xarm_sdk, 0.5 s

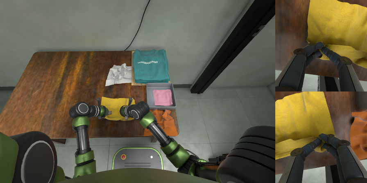R 382 57 63, 22 -1 -98, -13 -99 -2, 0, tips 0 -7 145, 12 5 147, -12 3 147. L 381 215 62, 22 0 -98, 12 -99 2, 0, tips 0 9 146, 12 -4 147, -12 -4 147. Base. Head 0 60. Camera 98 1 859, 50 0 -87, 0 -100 0
right.set_servo_cartesian([382.3, 56.9, 62.9, -178.9, -12.8, -7.8])
right.set_gripper_position(0)
right.move_thumb(0.0, -7.2, 145.5)
right.move_index(11.5, 5.0, 146.7)
right.move_middle(-11.5, 3.4, 147.0)
left.set_servo_cartesian([381.4, 214.8, 62.4, 178.6, -12.7, 7.3])
left.set_gripper_position(0)
left.move_thumb(0.0, 8.6, 146.0)
left.move_index(11.5, -3.7, 147.5)
left.move_middle(-11.5, -4.3, 146.8)
base.move(0.0, 0.0, 0.0)
head.move(0.0, 60.1)

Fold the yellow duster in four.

right.set_servo_cartesian([394.8, 57.7, 92.5, -178.9, -12.7, -8.3])
right.move_thumb(0.0, 5.3, 139.5)
right.move_index(11.5, -3.9, 142.7)
right.move_middle(-11.5, -7.4, 141.7)
left.set_servo_cartesian([396.3, 217.7, 92.5, 178.6, -12.8, 6.8])
left.move_thumb(0.0, -4.1, 140.1)
left.move_index(11.5, 5.5, 143.3)
left.move_middle(-11.5, 4.4, 142.9)
base.move(0.0, -0.2, 0.0)
head.move(0.1, 60.1)
